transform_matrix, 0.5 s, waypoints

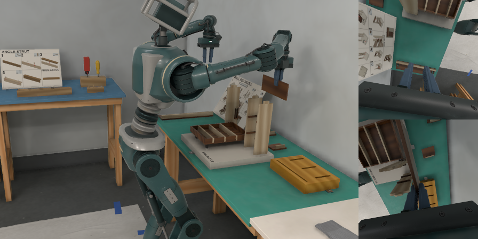R 553 -112 358, 0 0 -100, 100 -1 0, 5. L 400 330 390, 0 0 -100, -100 2 0, 24. Base. Camera -489 -1543 744, 35 88 -32, 93 -35 3
right matrix: 0.011 1.000 -0.002 0.553 1.000 -0.011 0.004 -0.112 0.004 -0.002 -1.000 0.358; gripper: 0.005
left matrix: -0.017 -1.000 -0.002 0.400 -1.000 0.017 0.001 0.330 -0.001 0.002 -1.000 0.390; gripper: 0.024
base: 0.000 0.000 0.000

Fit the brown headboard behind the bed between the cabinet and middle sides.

right matrix: 0.012 1.000 -0.002 0.500 1.000 -0.012 0.001 0.022 0.001 -0.002 -1.000 0.358; gripper: 0.000
left matrix: -0.017 -1.000 -0.002 0.400 -1.000 0.017 0.000 0.330 0.000 0.002 -1.000 0.390
